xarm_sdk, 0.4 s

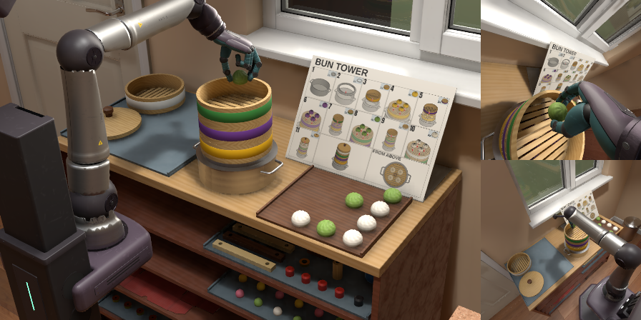R 534 -92 282, -6 -6 -100, 70 -71 0, 36, tips 15 21 125, 23 71 126, 6 71 125, -10 42 59, -22 40 53. Base. Camera -808 -1115 1045, 68 52 -52, 59 -81 -5
arm.set_servo_cartesian([533.6, -92.3, 282.2, 179.9, 5.1, 44.7])
arm.set_gripper_position(315)
arm.move_thumb(15.2, 20.6, 124.5)
arm.move_index(23.2, 71.4, 125.9)
arm.move_middle(5.8, 70.9, 125.4)
arm.move_ring(-9.7, 41.8, 58.8)
arm.move_little(-21.8, 40.3, 53.3)
base.move(0.0, 0.0, 0.0)

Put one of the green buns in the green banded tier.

arm.set_servo_cartesian([531.1, -61.9, 276.6, 180.2, 5.1, 44.8])
arm.set_gripper_position(184)
arm.move_thumb(15.4, 26.4, 123.6)
arm.move_index(22.7, 68.0, 125.4)
arm.move_middle(5.9, 68.4, 124.8)
arm.move_ring(-9.7, 41.9, 58.7)
arm.move_little(-21.6, 40.3, 53.2)
base.move(0.0, -0.1, 0.0)
